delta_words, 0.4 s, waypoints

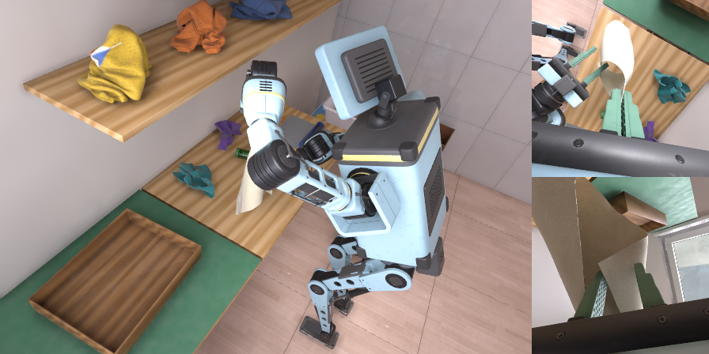R 102 892 911, -80 40 -44, 48 0 -88, 37. L 46 712 931, 1 100 0, -95 1 32, 2. Base. Camera 1149, 7 69 72, 99 -10 0

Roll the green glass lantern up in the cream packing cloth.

R down 2 away 1 tipaway 0 L right 0 tipaway 0 close 2 B500500500
